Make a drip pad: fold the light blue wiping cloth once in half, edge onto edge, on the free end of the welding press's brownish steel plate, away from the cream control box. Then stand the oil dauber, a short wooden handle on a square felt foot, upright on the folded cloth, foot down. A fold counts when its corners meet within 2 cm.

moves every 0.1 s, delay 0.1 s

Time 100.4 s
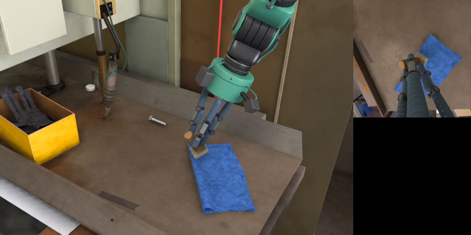C532 R515630433455589493516516597026e586462372

R523502486492504517500
R523502486492503517500
R522501487493503517500
R522502487493503516500
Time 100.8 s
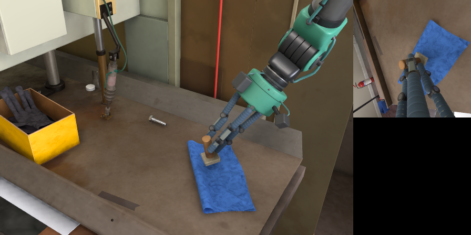C532 R524631427434574486515531594026e597469374

R517501490495503512500
R511500494496502508500
R504500497498500504500
R501500499
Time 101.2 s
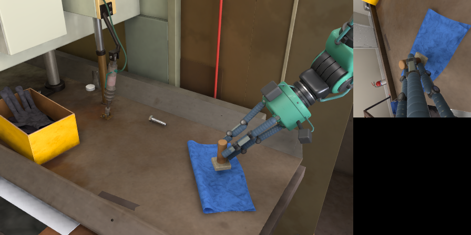C532 R531631424423562485513539591026e602473377

hold
hold
R500505500
R500511500
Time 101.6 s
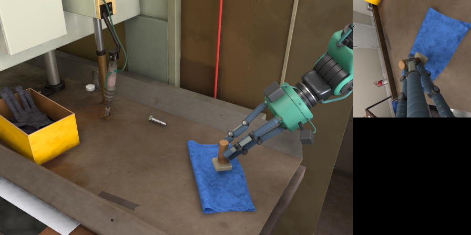C532 R531631424423562484512539591026e601474377

R501514500
R501513500
R500510500
R500507500
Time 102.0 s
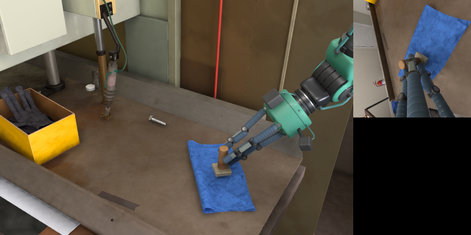C532 R531636424423561484512540591026e601477380

hold
hold
R500500500
hold
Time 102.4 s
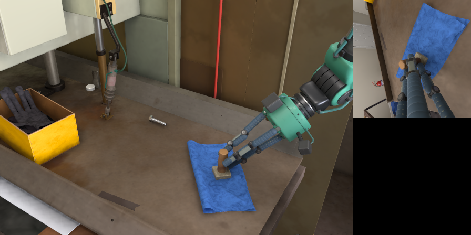C532 R531638424423562484512539591026e601478380

R500500500500500500516
hold
hold
hold
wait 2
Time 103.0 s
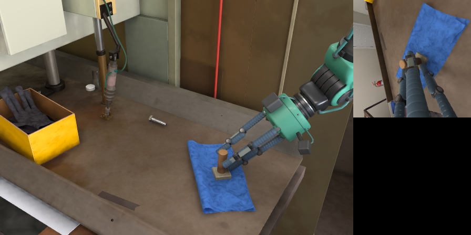C532 R531638424423562484513539591042e601478381

R501499500
R504496501
R508493502
R515487503e510493492
R521482504500500500515e514490489
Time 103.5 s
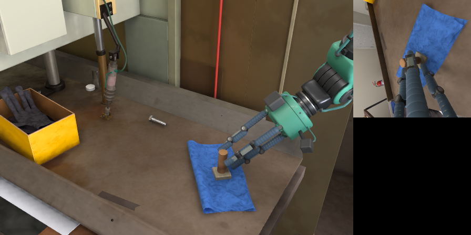C532 R533636424423562484513539591042e603476379

R526475505
R528471506500500500527
R528470506
R526472504499500500517
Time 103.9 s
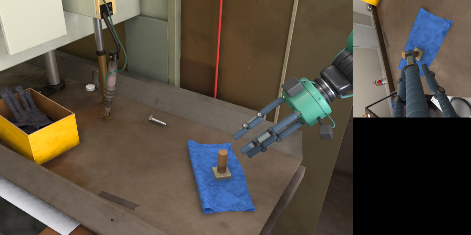C532 R544626427423561485513539591066e610469373

R519480503
R511488502
R505494501500499500500
hold
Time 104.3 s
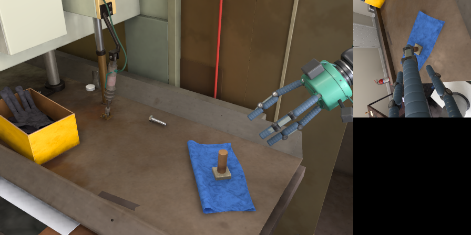C532 R551619428423561485513540591072e612466371

hold
hold
hold
hold
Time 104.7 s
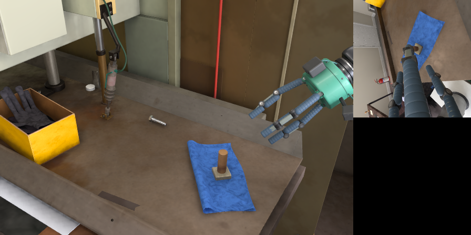C532 R551618428423561484513539591072e612465371

hold
hold
hold
hold
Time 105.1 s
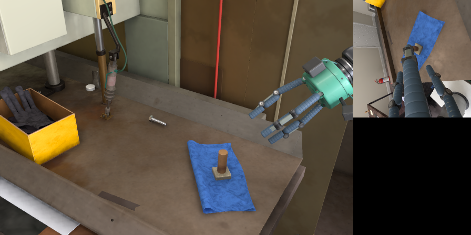C532 R551618428423561484513539591072e612465371

done
